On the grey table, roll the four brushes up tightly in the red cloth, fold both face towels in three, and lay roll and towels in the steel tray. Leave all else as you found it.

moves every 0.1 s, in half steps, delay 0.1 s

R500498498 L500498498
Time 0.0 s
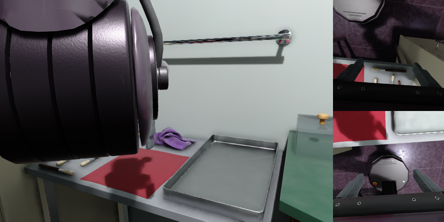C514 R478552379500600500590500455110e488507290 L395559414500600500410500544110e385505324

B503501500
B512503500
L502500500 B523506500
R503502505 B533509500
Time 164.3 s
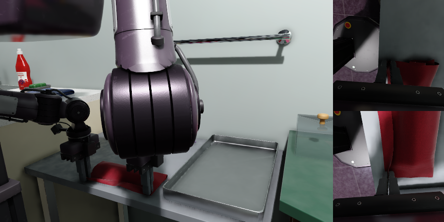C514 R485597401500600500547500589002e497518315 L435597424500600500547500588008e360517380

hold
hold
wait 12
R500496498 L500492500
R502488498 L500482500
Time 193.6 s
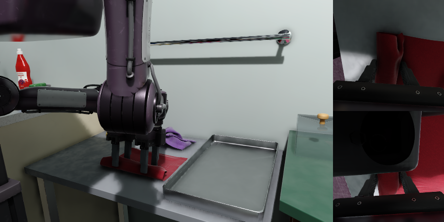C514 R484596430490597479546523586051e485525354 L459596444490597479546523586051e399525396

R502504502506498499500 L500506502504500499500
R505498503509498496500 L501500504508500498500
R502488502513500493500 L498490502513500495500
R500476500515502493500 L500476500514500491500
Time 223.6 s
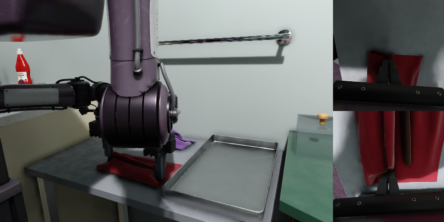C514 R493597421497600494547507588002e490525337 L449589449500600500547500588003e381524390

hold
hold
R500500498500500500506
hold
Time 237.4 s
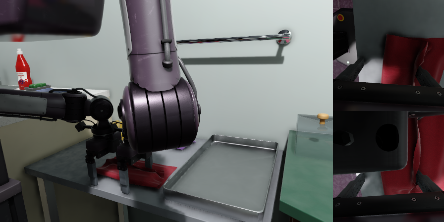C514 R477597416500600500547500588109e498523331 L452597428500600500547500588110e372523391

R500498498
R500498498
hold
hold
R499498496 L499498496
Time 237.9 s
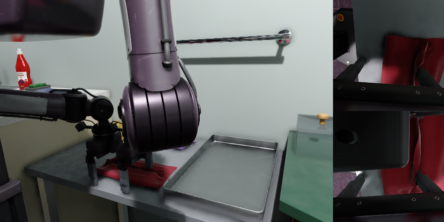C514 R477597416500600500547500588109e498523331 L452597429500600500547500588110e372523391

R497498495 L496498493
R496500491 L494500491
R496500491 L496500491
R496498491 L496498491
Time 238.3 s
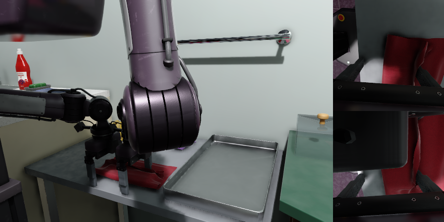C514 R476597415500600500547500588109e498523330 L451597427500600500547500588110e371523391

R496498491 L496498491
R496500491 L494500491
R496500491 L496500491
R496498491 L496500491
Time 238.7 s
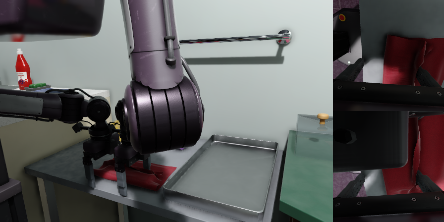C514 R476597413500600500547500588109e499523329 L451597426500600500547500588110e370522390

R496498491 L496498491
R494498491 L496498491
R494498493 L496498493
R497500495 L497500495
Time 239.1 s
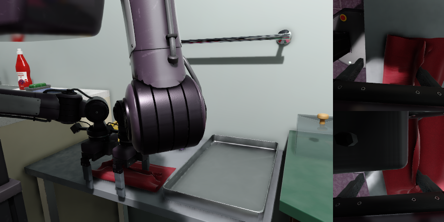C514 R475597412500600500547500588109e500522327 L450597424500600500547500588110e369522390

R499500496
hold
hold
R500500500498500500500
R502500500496500501500 L500498500497500503500
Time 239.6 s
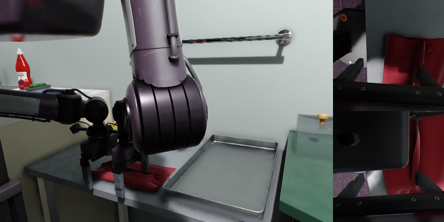C514 R474597411500600500547500588109e500522327 L449597424500600500547500588110e368522390

R500500502495500503500 L500500500495500503500
R500500502495500503500 L500500500495500503500
R500500500495500503500 L498502498495500503500
R500502498 L500504498
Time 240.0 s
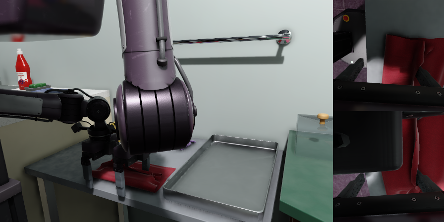C514 R475597412498600497547504588109e496523328 L450597424498600497547503588110e371522388

R500504498
hold
hold
R500504500 L498504500
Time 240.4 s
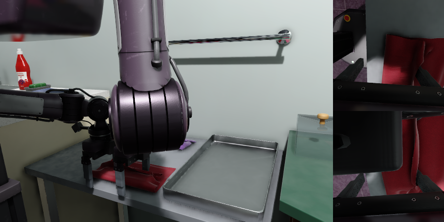C514 R475597412498600496547505588109e495523328 L450597424498600497546504589109e372522388

R502502502 L500504502
R503502503 L501504504
R503502505 L502504508
R504502509 L504504509
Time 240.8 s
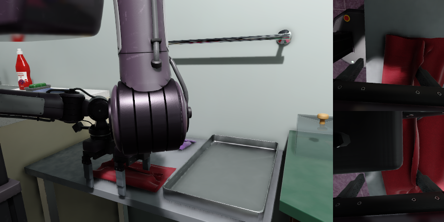C514 R475597412498600496547505588109e495523329 L450597424498600497546504588109e372522388

R507502513 L505504511
R507502515 L505504513
R507504515 L505504515
R508504517 L508504517
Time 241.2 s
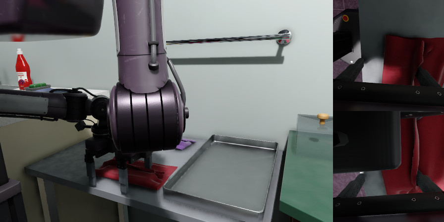C514 R476597414498600496547505588109e494524331 L451597427498600496547504588109e374523389

R510504518 L509504521
R513502520 L509504523
R510504518 L508504519
L504504509
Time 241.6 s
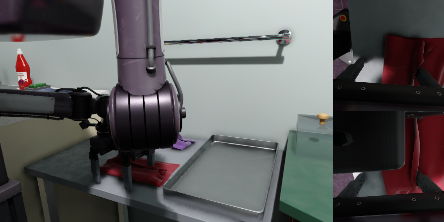C514 R479597419498600496547505588109e493524335 L453597432498600496546504588109e378524390

R502504502
hold
hold
R502496500 L500496500
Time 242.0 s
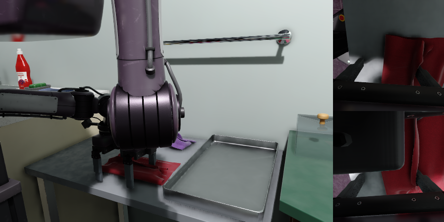C514 R479597421498600496547505588109e493525336 L454597433498600496547504588110e379524391

R502488502 L501490504
L501490504
hold
R500498498
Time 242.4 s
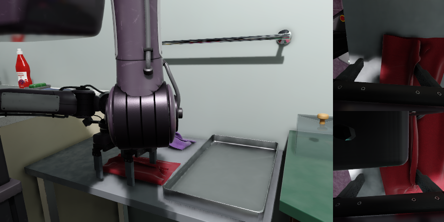C514 R480596421497600495547506588109e492525336 L454596434497600496546505588110e380524390

hold
R500496500 L500496498
R501478504502500500500 L502478500
R501460506503500497500 L503462503504502499500
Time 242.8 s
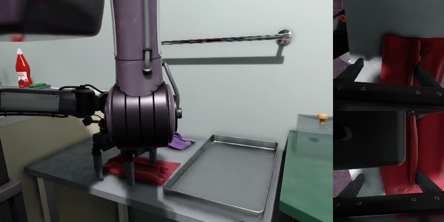C514 R480595421497600495547506588109e492525336 L454595434497600495546505588110e380524390

R501462506505500497500 L503462505505502497500
R501472506505500497460 L503472505503500497460
R503484505504500499460 L505484505502500498460
R504492507502500500460 L506492507502500500460
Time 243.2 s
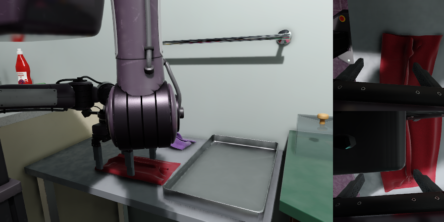C514 R480587423499600499547501588109e492524335 L455588435499600498547502588110e379524390

R504498509 L504496509
R504498509502500498460 L504498509502500500460
R504498507502500498460 L504500507502500500460
R503500505502500500460 L503500505502500500460
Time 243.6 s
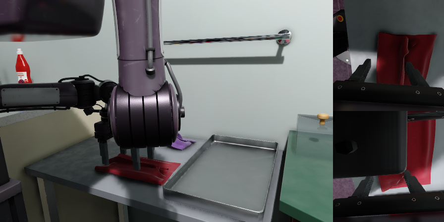C514 R481587425500600500547500588061e493525336 L456587437499600499547501588070e380524391

R503502505500500500460 L503500505500500498460
R503504505500500500467 L503502505500500498460
R501506504 L503506503500500500472
R500508502 L501510504
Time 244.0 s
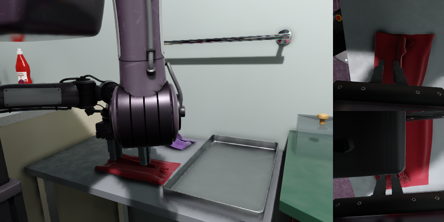C514 R482588427500600500547500588004e493525338 L457588439500600499547501588012e381525391

R500512502 L500512500
R502514500 L498514498
R500516498 L498516498
R500518498 L500518498
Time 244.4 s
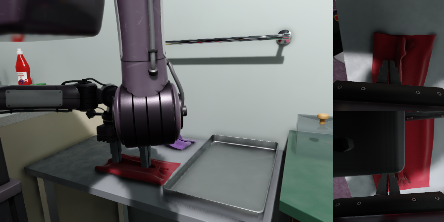C514 R482591427500600500547500588003e494525339 L457591439500600499547501588002e381525392

R500512498 L500512498
hold
hold
hold
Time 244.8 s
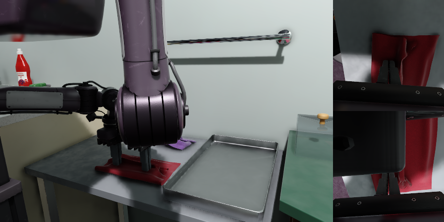C514 R482593427500600500547500588003e494525339 L457593439500600499547501588002e381525393

R500500498 L500502500502500500500
R497502497 L498504500
R497504497
L500502498
